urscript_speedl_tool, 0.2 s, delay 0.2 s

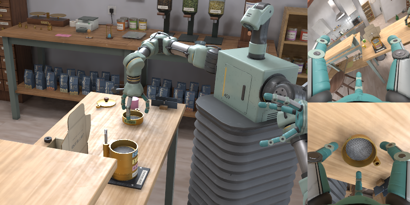R -70 749 1588, 0 100 0, 27 0 96, 112, tips 0 -63 147, 56 32 147, -55 32 147. L 339 456 972, -98 7 18, 19 4 98, 142, tips 0 82 147, 71 -41 147, -71 -41 147. Base. Camera 801, 2 40 92, 100 -4 0

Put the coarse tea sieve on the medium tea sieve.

speedl(in_tool([0.000, -0.001, 0.041, 0.00, 0.00, 0.00]), a=5) # right
rq_move(76) # right
set_thumb([0.000, 0.000, 0.000]) # right
set_index([-0.007, -0.004, 0.000]) # right
set_middle([0.012, -0.007, 0.000]) # right
speedl(in_tool([0.000, 0.000, 0.000, 0.00, 0.00, 0.00]), a=5) # left
rq_move(0) # left
set_thumb([0.000, 0.000, 0.000]) # left
set_index([0.000, 0.000, 0.000]) # left
set_middle([0.000, 0.000, 0.000]) # left
set_base([0.000, 0.000, 0.00])
